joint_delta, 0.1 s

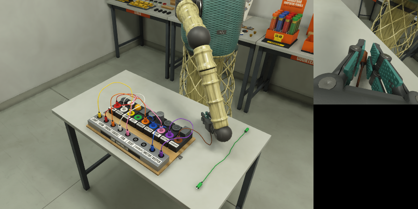R joints 96 1 16 66 -15 -104 8, 644 -152 55, -93 -18 -31, -19 98 1, 14. Torso joints 808. Base. Camera 1810 -466 1034, -80 2 -60, 4 100 -1

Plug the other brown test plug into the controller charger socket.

R518502500514504495501486 B500500500
